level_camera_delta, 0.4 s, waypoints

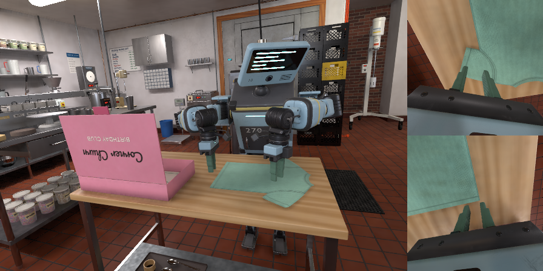R 8 350 867, 4 100 -3, -34 -1 -94, 24. L 236 349 749, -4 100 0, 73 3 69, 34. Base. Camera 436, -2 24 97, 100 7 0

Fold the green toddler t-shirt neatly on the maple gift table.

R501559501503500504500 L494559476500510496500 B500500500
